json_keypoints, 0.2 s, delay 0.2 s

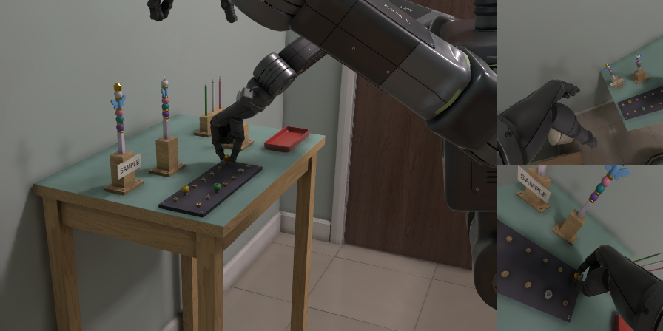R 542 -251 23, 0 0 -100, 98 -17 0, 3, tips 15 33 125, 16 59 126, 7 43 69, -10 41 61, -22 40 55. L 502 53 377, 0 0 -100, -100 0 0, 96, tips 15 12 123, 21 -106 124, 4 -106 125, -13 -107 122, -28 -104 102. Camera 155 1012 507, 24 -90 -36, -96 -26 1
{"right": {"points": [541.6, -250.4, 142.7, 530.4, -248.8, 22.7, 552.7, -252.8, 22.7], "thumb": [15.1, 33.4, 124.9], "index": [15.6, 58.5, 126.1], "middle": [6.7, 43.5, 68.9], "ring": [-9.7, 41.0, 61.1], "little": [-21.7, 40.4, 55.2]}, "left": {"points": [502.1, 53.1, 496.6, 443.7, 53.2, 376.8, 559.7, 53.4, 376.4], "thumb": [15.0, 12.0, 123.1], "index": [21.1, -105.6, 124.2], "middle": [4.0, -106.2, 125.3], "ring": [-12.5, -106.9, 121.5], "little": [-28.1, -104.4, 102.2]}}

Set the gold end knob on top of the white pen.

{"right": {"points": [544.4, -247.4, 187.9, 534.7, -246.1, 67.9, 554.4, -249.5, 67.9], "thumb": [15.9, 40.0, 123.4], "index": [16.6, 52.0, 124.7], "middle": [6.7, 43.4, 69.0], "ring": [-9.7, 41.2, 61.1], "little": [-21.5, 40.4, 55.1]}, "left": {"points": [501.6, 53.4, 496.8, 443.4, 53.3, 376.9, 559.4, 53.5, 376.7]}}
